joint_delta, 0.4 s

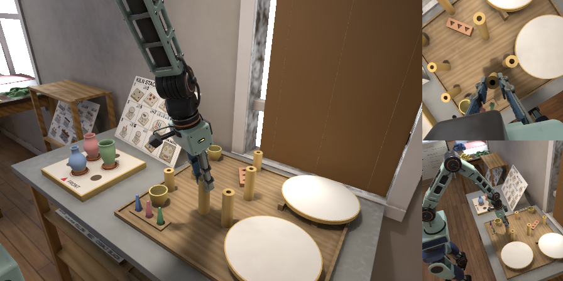R joints 7 35 4 117 -27 16 41, 527 -47 135, 24 -9 -97, -33 -94 1, 29. Torso joints 428. Base. Camera 55 -403 539, 73 52 -44, 59 -81 2

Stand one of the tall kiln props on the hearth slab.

R454435531485531589522491 B500500500
